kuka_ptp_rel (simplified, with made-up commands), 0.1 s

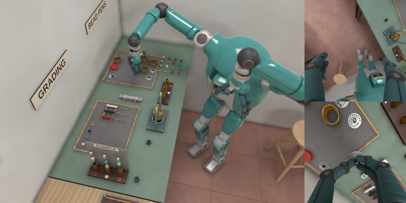R joints 67 107 -55 107 103 -78 -68, 407 -470 127, 0 -1 -100, 2 100 -1, 3, tips 0 -10 144, 12 10 145, -12 10 145. L joints 142 72 -80 87 -56 115 -36, 431 218 444, 0 0 -100, 0 -100 0, 126, tips 0 75 145, 12 -74 147, -12 -74 147. Torso joints 436. Base. Camera 1127 515 1222, -44 -49 -75, -76 65 2

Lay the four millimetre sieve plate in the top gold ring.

R: PTP_REL {A1 2.91, A2 -2.39, A3 0.16, A4 1.24, A5 -0.44, A6 -2.46, A7 4.06}
R: GRIP(0.0)
